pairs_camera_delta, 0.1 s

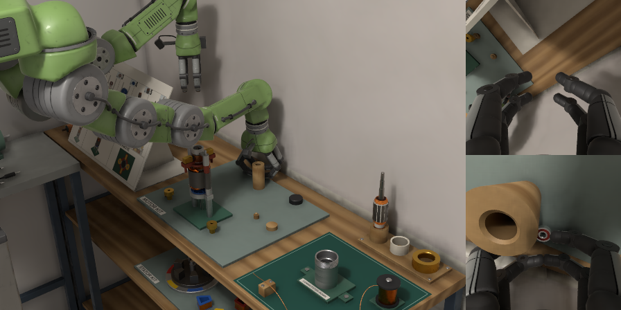R 81 52 1880, 11 82 57, -92 -14 37, 16, tips 18 -15 131, 18 16 130, -18 6 130, -18 -7 130. L -116 -200 1905, 5 89 46, -1 -46 89, 33, tips 18 25 146, 18 -24 146, -18 -25 147, -18 24 147. Base. Camera 927, -5 -89 -46

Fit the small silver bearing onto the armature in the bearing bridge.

R: position x=-1 y=-8 z=-5 grip=-15 thumb thumb_x=+0 thumb_y=+3 thumb_z=-1 index index_x=+0 index_y=-4 index_z=-2 middle middle_x=+0 middle_y=-3 middle_z=-1 ring ring_x=+0 ring_y=+3 ring_z=-1 | L: position x=+0 y=+0 z=+0 rotation rx=+0.1 ry=+0.0 rz=+0.0 grip=+1 thumb thumb_x=+0 thumb_y=+1 thumb_z=+0 index index_x=+0 index_y=-1 index_z=+0 middle middle_x=+0 middle_y=+1 middle_z=+0 ring ring_x=+0 ring_y=-1 ring_z=+0 | base forward=+0 left=+0 turn_left=+0.0
